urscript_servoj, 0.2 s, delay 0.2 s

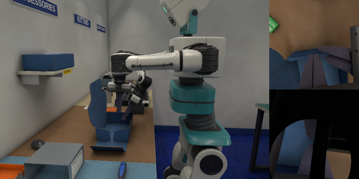R joints 81 32 -115 130 36 -82 110, 389 -109 41, 49 -1 -87, 0 -100 0, 9. L joints 86 -5 -97 78 86 -80 -7, 416 -104 90, 3 -3 -100, -100 0 -3, 0. Torso joints 386. Base. Camera 243 946 449, 8 -97 -21, -100 -8 1
servoj([1.4162, 0.5571, -2.0000, 2.2758, 0.6341, -1.4361, 1.9200]) # right
rq_move(238) # right
servoj([1.5037, -0.0793, -1.6986, 1.3667, 1.5048, -1.4016, -0.1142]) # left
rq_move(254) # left
set_torso([0.386])
set_base([0.000, 0.000, 0.0000])

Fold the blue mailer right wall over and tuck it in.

servoj([1.4180, 0.5618, -1.9921, 2.2834, 0.6381, -1.4418, 1.9176]) # right
rq_move(244) # right
servoj([1.5051, -0.0809, -1.6902, 1.3615, 1.5096, -1.4119, -0.1192]) # left
rq_move(245) # left
set_torso([0.383])
set_base([0.000, 0.000, 0.0005])
